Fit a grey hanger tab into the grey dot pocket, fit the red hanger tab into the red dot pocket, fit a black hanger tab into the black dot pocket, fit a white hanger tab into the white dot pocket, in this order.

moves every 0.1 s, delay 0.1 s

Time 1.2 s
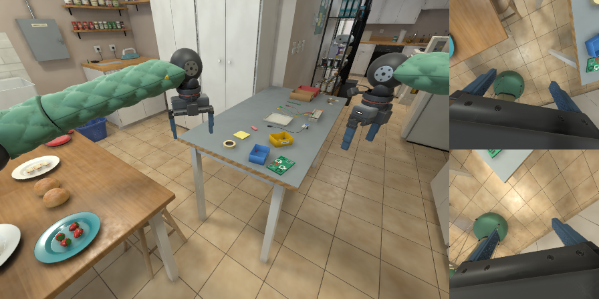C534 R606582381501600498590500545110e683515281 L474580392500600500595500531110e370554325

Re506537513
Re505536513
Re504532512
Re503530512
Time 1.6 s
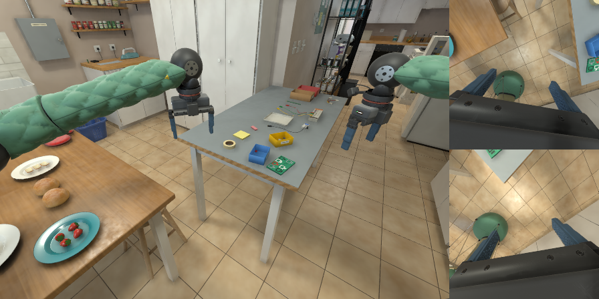C534 R606581381501600498590500544110e685526282 L474580392500600500595500531110e370554325

Re502531513 L499499499
Re502530512
Re501528512
hold
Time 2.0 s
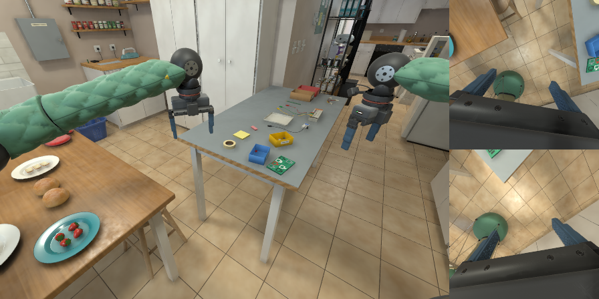C534 R606581381501600498590500544110e687534284 L474580392500600500595500531110e370554325

Re500522511
hold
Re499519511
hold
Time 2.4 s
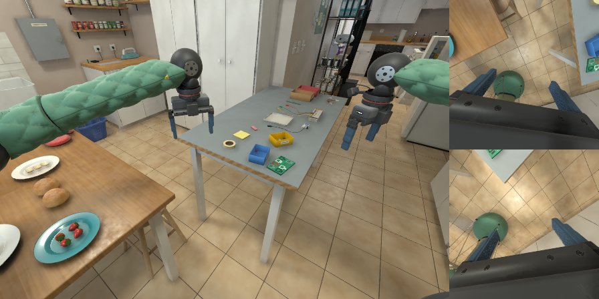C534 R606582381501600499590500545110e687540285 L474580392500600500595500531110e370554325

Re499518510
hold
R499498499500500500500e498515511
Re498515511
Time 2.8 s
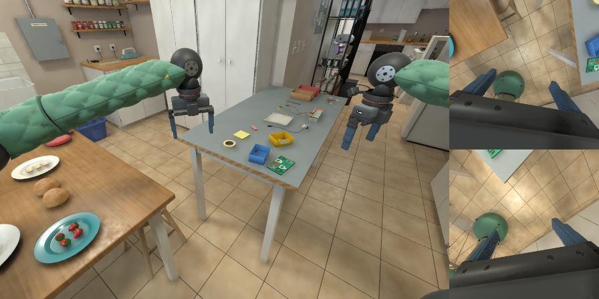C534 R606581381501600499590500545110e687544286 L474580392500600500595500531110e370554325

hold
hold
Re499510508
hold
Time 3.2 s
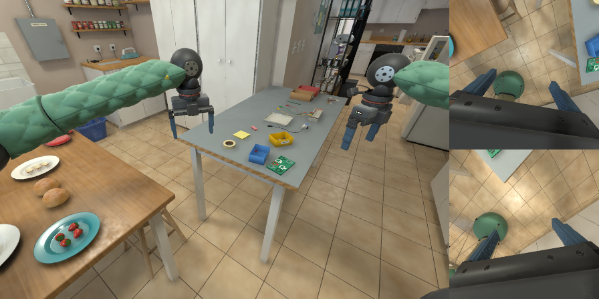C534 R606582381501600498590500544110e687546287 L474580392500600500595500531110e370554325

hold
Re499509508
hold
hold
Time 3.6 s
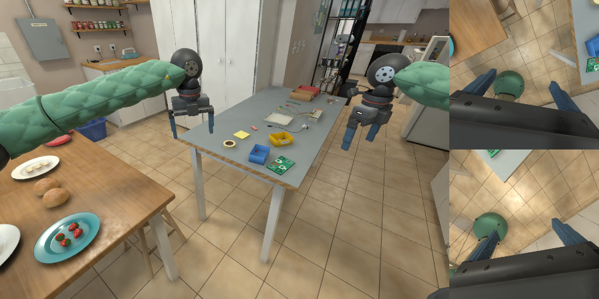C534 R606582381501600498590500544110e687549288 L474580392500600500595500531110e370554325

Re499506508
hold
hold
Re499506508
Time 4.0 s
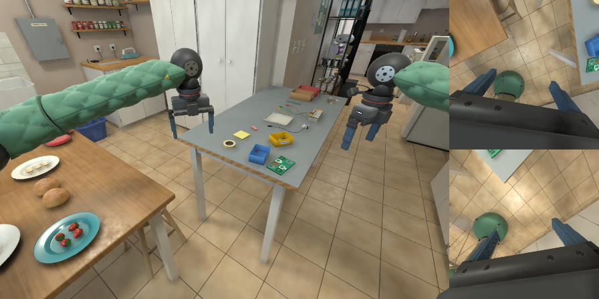C534 R606582381501600498590500544110e687551288 L474580392500600500595500531110e370554325

hold
hold
Re499505507
hold
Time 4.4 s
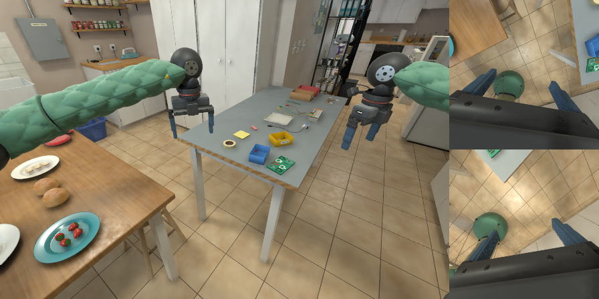C534 R606581381501600498590500544110e687552288 L474580392500600500595500531110e370553325

hold
R497502508500497500475
R494511528499491499500
R491519545498487499500e483507548
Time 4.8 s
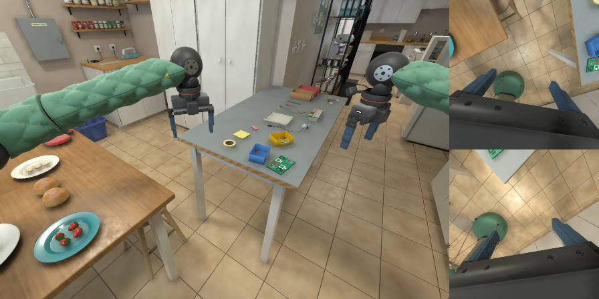C534 R606582383501600498588500547110e687553290 L474579392500600500595500531110e371553325

R489523553498485499500 L499500500
R489522552499485498500
R489521550499485498500
R489521551499484498500
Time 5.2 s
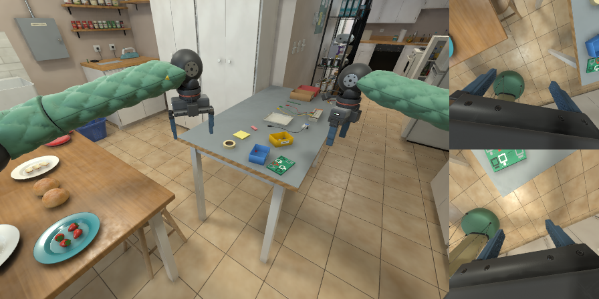C534 R602593405503600495576501565085e680557307 L474581392500600500595500531110e371554325

R490521551500485498500
R489521552500485498500 L500498498
R489521552500485498500
R490521552500484498500e468491543
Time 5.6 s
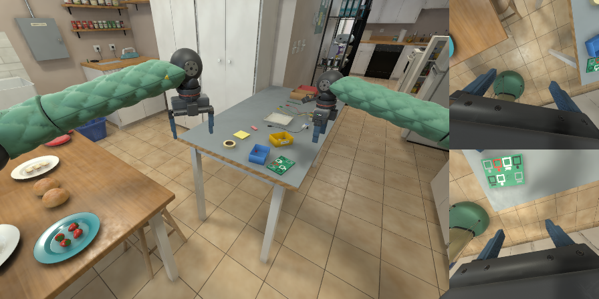C534 R597602426507600494560501580085e669563326 L474580392500600500595500531110e370554325

R490521552500484498500e466482543
R490520556500483497500
R489522555500484497500
R490522553500484498500 L499498499
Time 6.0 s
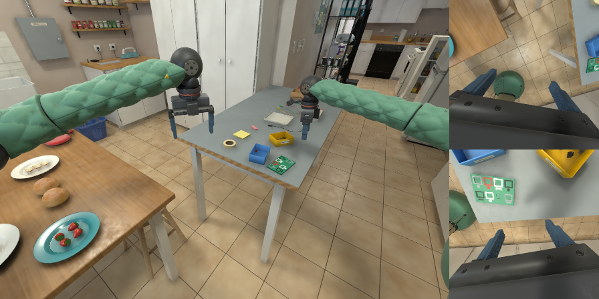C534 R594610445510599494544501590085e656559341 L474580391500600500595500531110e371553325

R490522553501484498500
R490520550501485498500e452508538
R490520549501486497500
R491516543501487497500
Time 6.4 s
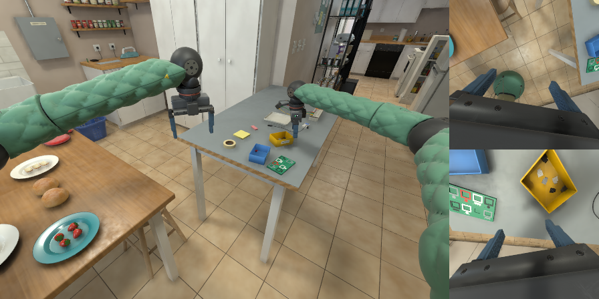C534 R589621469514599496521501598085e640562355 L474580391500600500595500531110e371553324

R492513532501490498500
R496508521501493499500
R498504513501495499500 L501498498
R498501508
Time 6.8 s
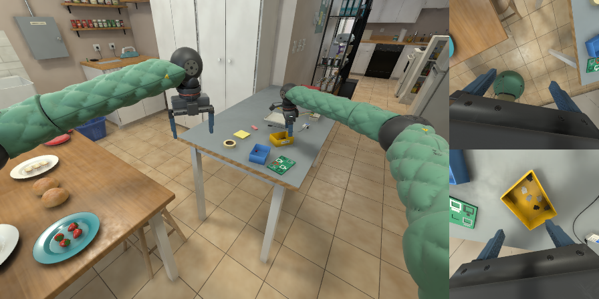C534 R587626481516599498509501600085e627565364 L474580391500600500595500531110e371553324

R498500506501498500500
R498500504
R499500503
R498500503500499499500
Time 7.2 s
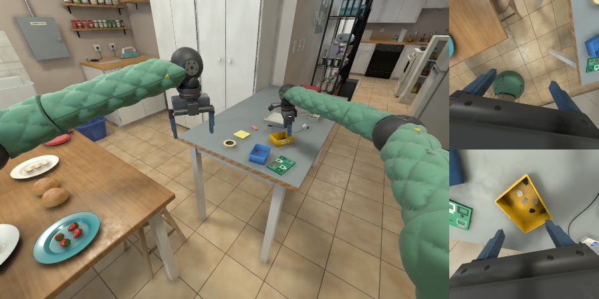C534 R586628485517599499505500600085e623565366 L475580391500600500595500531110e371553324

R498499503500498499500
R498499502
L499498498
L499498498
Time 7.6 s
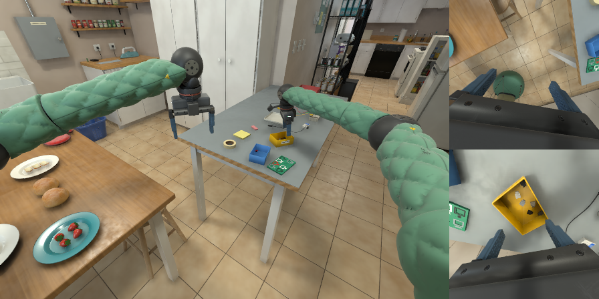C534 R586628486518598499504500600085e621565367 L475580391500600500595500531110e371553324

R500497498
hold
hold
hold
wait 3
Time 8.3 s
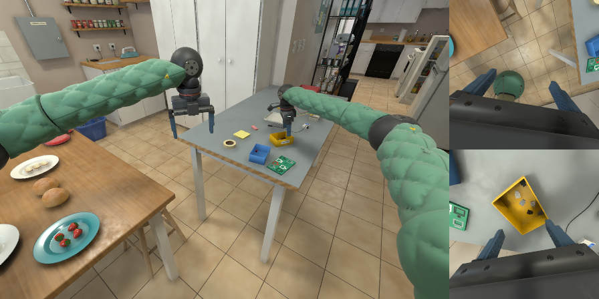C534 R586628486517598499504500600085e621566367 L475580391500600500595500531110e371553324

hold
hold
R499496498
R499496497
R499496497
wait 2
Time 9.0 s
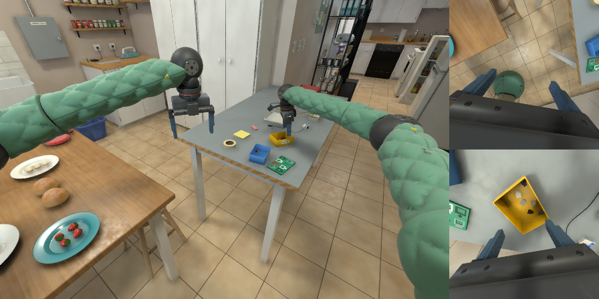C534 R586628486517598499504500600085e621565367 L475580391500600500595500531110e371553324

hold
R498499499501505501460
R497500498501511503460
R496501498501516504460
R496501498500518504460
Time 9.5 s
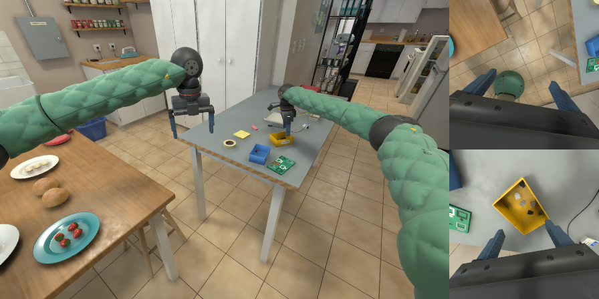C534 R585628486516599499511500599074e621566367 L475580391500600500595500531110e371553324

R495501498501518503465
R495502498501517503500
R495502498502518503500
R495501499502518504500
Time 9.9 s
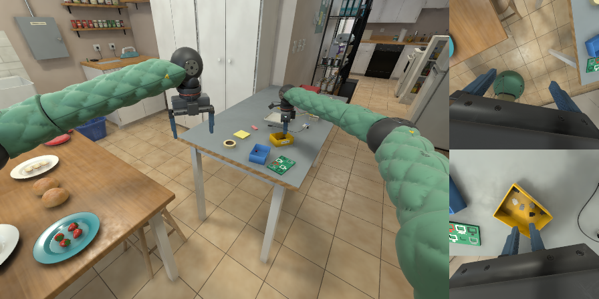C534 R584630486510599496536500593018e621568367 L475580391500600500595500531110e371553324

R496501498502518504500
R496501498502518503500
R496501498502518503500
R495502498502517503500
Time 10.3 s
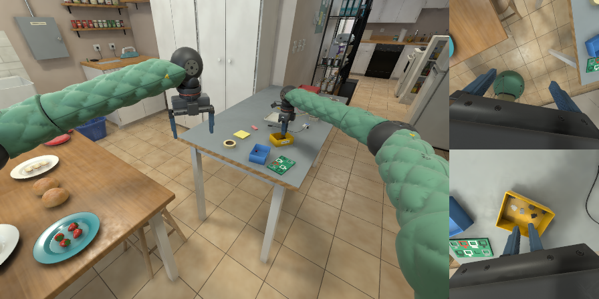C534 R582631486504600497558500581018e622570366 L475580391500600500595500531110e371553324

R496508498502514503500
R496515499502511502500
R498524499e486512505
R499526499501502500500
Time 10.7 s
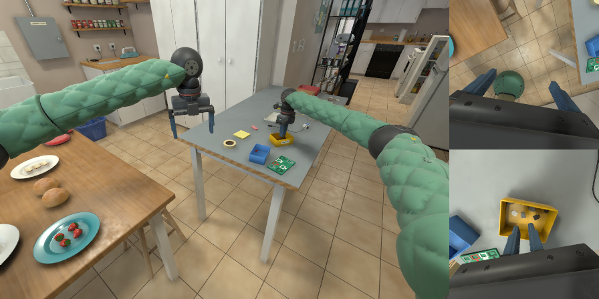C534 R581635486500600499574501567018e623573365 L474580391500600500595500531110e371553324

R500520498
R499512498
R499505498
hold
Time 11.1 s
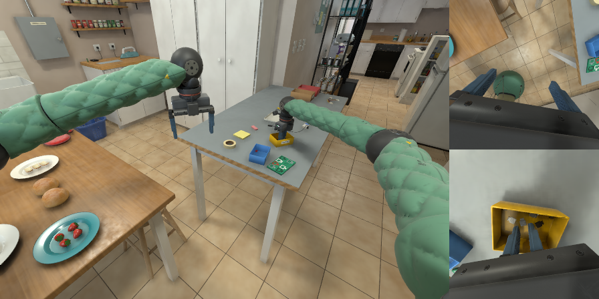C534 R580645486500600500575500566018e622576365 L475580391500600500595500531110e371553324

R500498499
R500498499
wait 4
R499498498500500500497
hold
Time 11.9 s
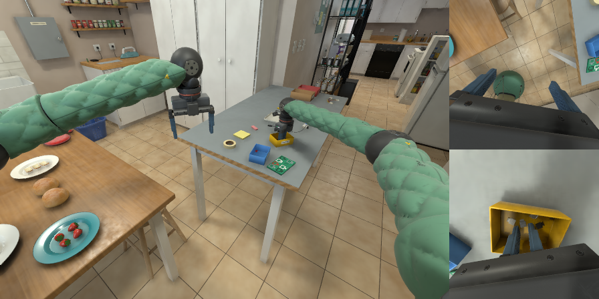C534 R580646486500600500575500566018e622577365 L474580391500600500595500531110e371553324

hold
R500498499500500500497
hold
R499498499500500500497
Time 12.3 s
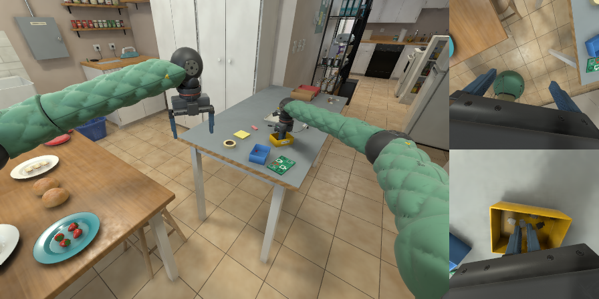C534 R580646486500600500575500566012e622577365 L474580391500600500595500531110e371553324

hold
hold
hold
hold
R500488498
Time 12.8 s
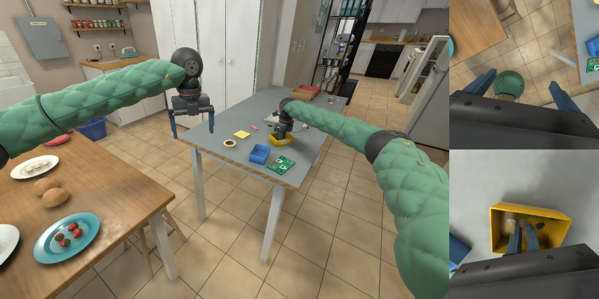C534 R580646486500600500575500566011e622577365 L474580391500600500595500531110e371553324

R500477498
R499465498501501500500
R497462495500503500500
R494471487500508500500
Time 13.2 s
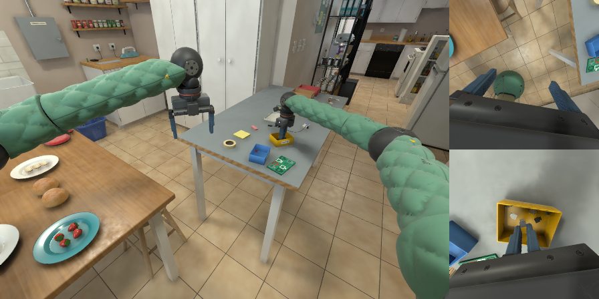C534 R580636485500600501576500565011e623574365 L474580391500600500595500531110e371553324

R489485478500515500500e506496497
R485494467500525500500
R479496457500533500500
R476498450499537500500
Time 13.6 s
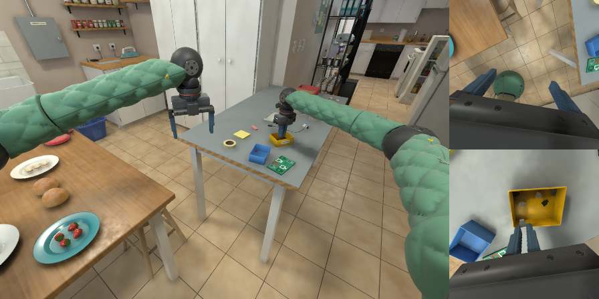C534 R576631475500600501590500543011e630571361 L474580391500600500595500531110e371553324

R474498446499540500500
R474499445499540501500
R473499444500541501500e516503487
R474499446500540501500
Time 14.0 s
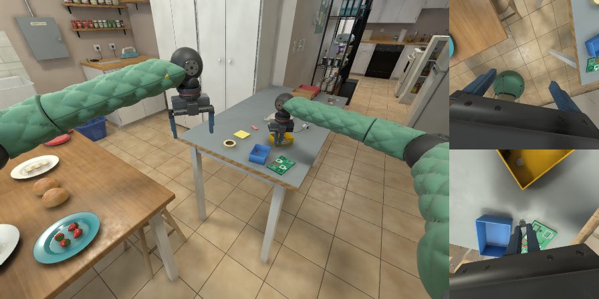C534 R566631454500600501599500488011e641573353 L474580391500600500595500531110e371553324

R474500447499540500500
R478505453499535501500
R482510461499529501500
R488519474499519500500
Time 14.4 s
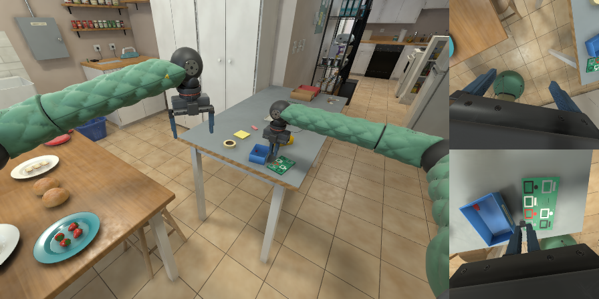C534 R557632434500600501580501440011e649573347 L474580391500600500595500531110e371553324

R492525485499511500500
R496522492
R498513496500502501500
R499505498
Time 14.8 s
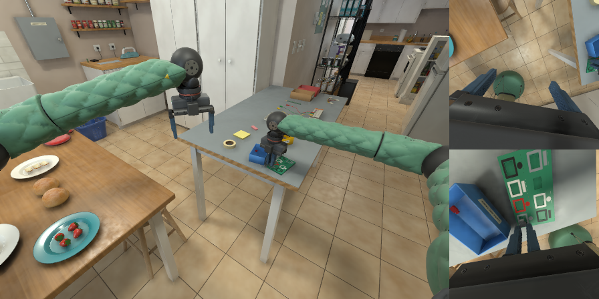C534 R554641429500600500570500429011e649577346 L474580391500600500595500531110e371553324

R500502499500500500500
hold
hold
hold
hold
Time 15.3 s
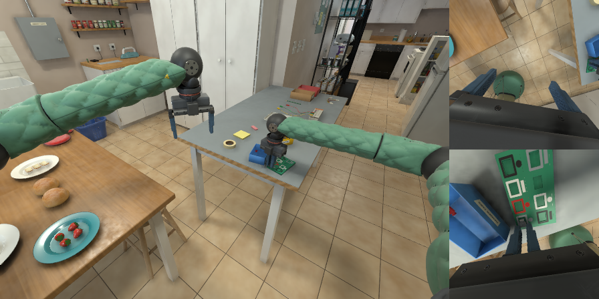C534 R554643429500600500570500429011e649578346 L474580391500600500595500531110e371553324

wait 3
R499500499
R499502499e494502505
R500503499e494502505
R500501499e495502504
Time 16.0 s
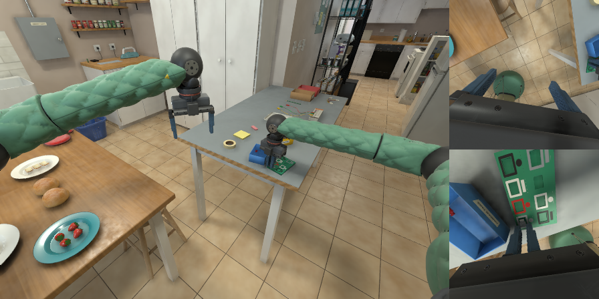C534 R554644429500600500570500429011e649578346 L474580391500600500595500531110e371553324

R500501498
hold
hold
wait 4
R499498499500500500507
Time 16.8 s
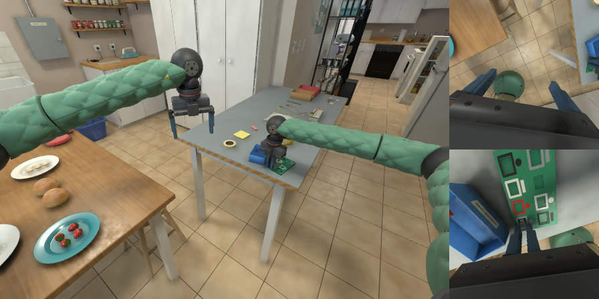C534 R554645429500600500570500429011e649578346 L474580391500600500595500531110e371553324

hold
hold
hold
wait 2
R500488499
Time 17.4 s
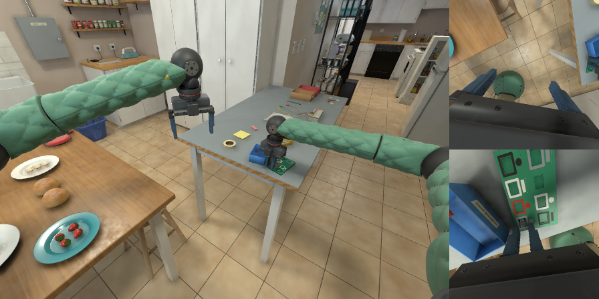C534 R554645429500600500570500429018e649578346 L474580391500600500595500531110e371553324

R499477502
R497470511501496500500
R494470522501492500500
R491478538500488500500
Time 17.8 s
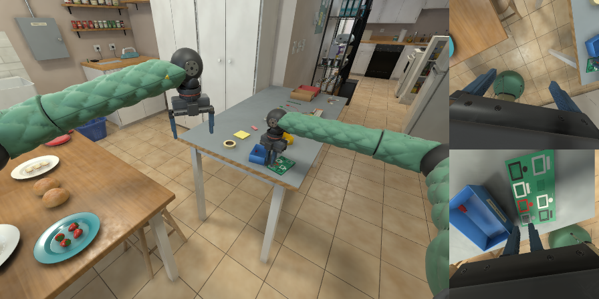C534 R554638431500600500572500430018e649576347 L474580391500600500595500531110e371553324

R489490548500485499500e461501532
R489496550500484499500e459500532
R490497545501485500500
R493497533501489500500
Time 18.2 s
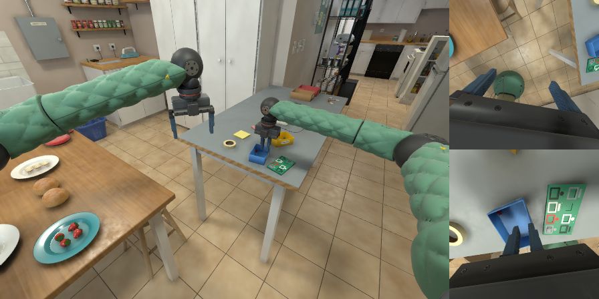C534 R549632451500600499585500448018e637574356 L475580391500600500595500531110e371553324

R495497520501493500500
R497497511501496500500
R498498505501498500500
R499498503 L500499499
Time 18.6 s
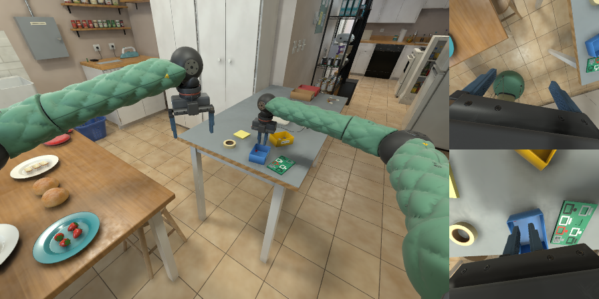C534 R547632459500600500590500456018e629575361 L475580391500600500595500531110e371553324

R499498502500499500500
hold
hold
L499498498
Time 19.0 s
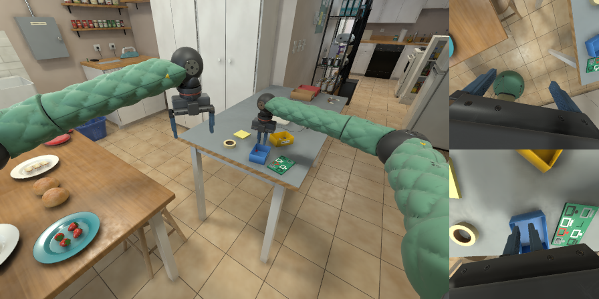C534 R547632460500600500590500457018e628575362 L475580391500600500595500531110e371553324

hold
hold
hold
R499505496501499499500
R498513494
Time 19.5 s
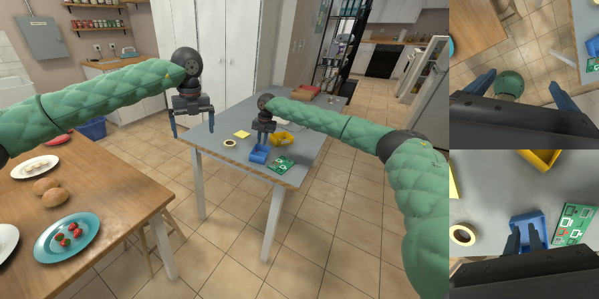C534 R547632460500600500590500457018e628575362 L475580391500600500595500531110e371553324

R498522496500499500500
R499526500
R499522502
R498514502
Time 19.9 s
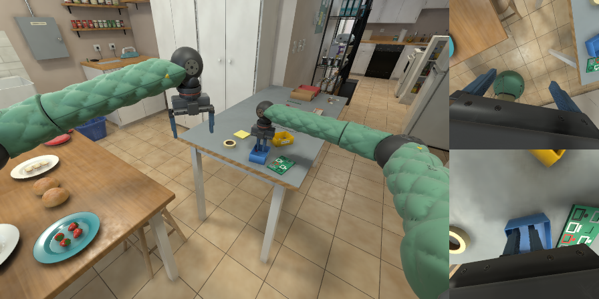C534 R547642460500600500591500458018e628578361 L475580391500600500595500531110e371553324

R499505499
R501501497
R503499495
R503500495
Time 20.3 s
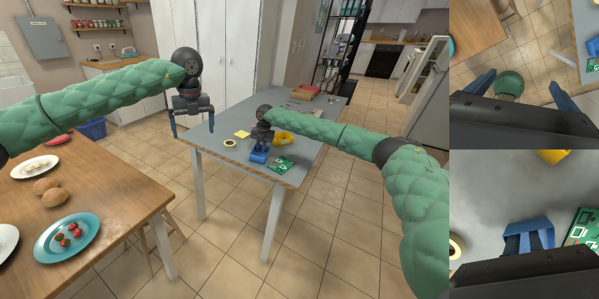C534 R547645460500600500591500458018e628580361 L475580391500600500595500531110e371553324

R503499495e496500502
R504499495
R504500494
R504499494
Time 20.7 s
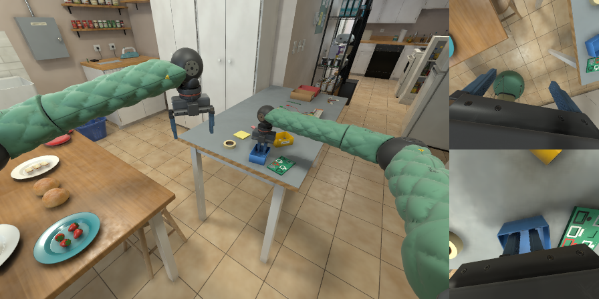C534 R548645459500600500591500458018e630580360 L475580391500600500595500531110e371553324

R504499494
R504500495
R502500496
R501499497
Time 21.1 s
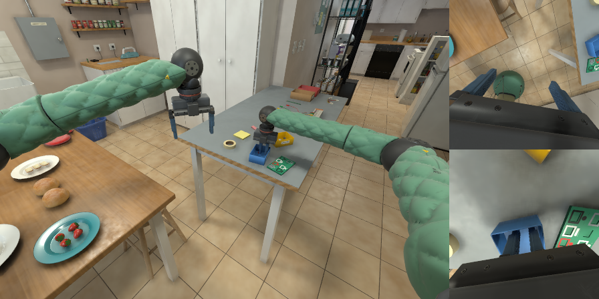C534 R550645457500600500591501458018e632580359 L475580391500600500595500531110e371553324

R499495498
R497492500
R493492504
R490495507
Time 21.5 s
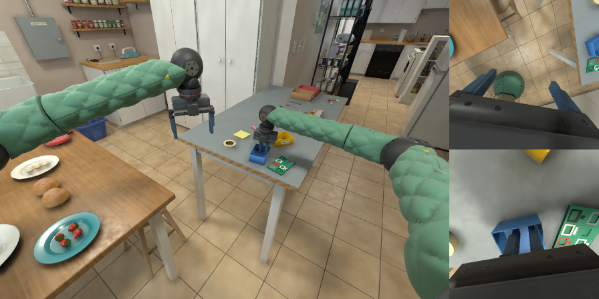C534 R550644457500600500591500458018e632579359 L475580391500600500595500531110e371553324

R490497506
R494498504
R497498501
hold
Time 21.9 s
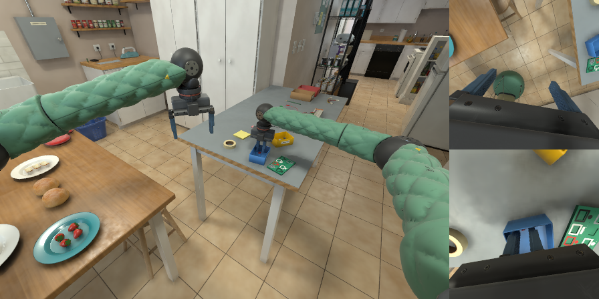C534 R547644459500600500591500458018e628579361 L475580391500600500595500531110e371553324

R499498499
hold
R499498499
hold
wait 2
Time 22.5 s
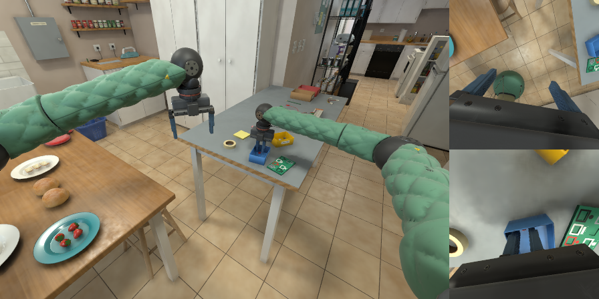C534 R547644460500600500591500458018e628580361 L475580391500600500595500531110e371553324

hold
R499501500
R499505500500501500500
R499505500
R500502500
hold
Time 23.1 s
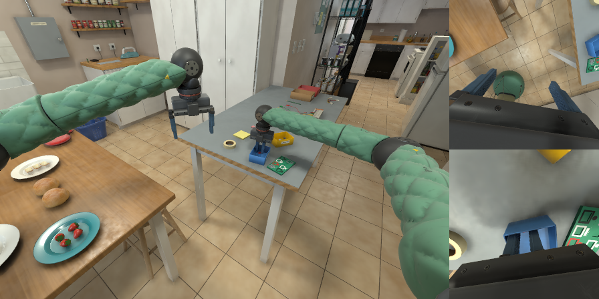C534 R546646460500600500591500458018e627581362 L475580391500600500595500531110e371553324

hold
hold
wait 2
R499498499500500500497
hold
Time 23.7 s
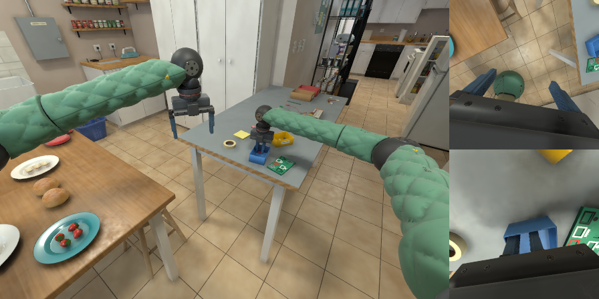C534 R546646460500600500591500458018e627581362 L475580391500600500595500531110e371553324

R499498498500500500497
hold
R500498499500500500497
hold
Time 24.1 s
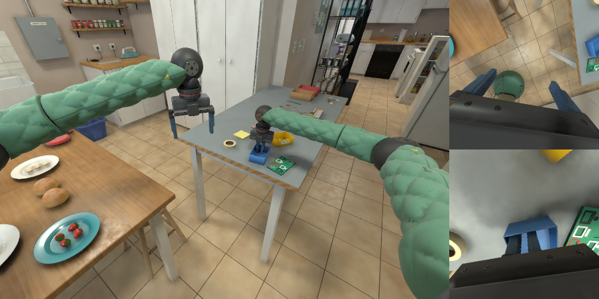C534 R546646460500600500591500458012e627581362 L475580391500600500595500531110e371553324

hold
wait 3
R499488498
R499478497
R500466495e497490504
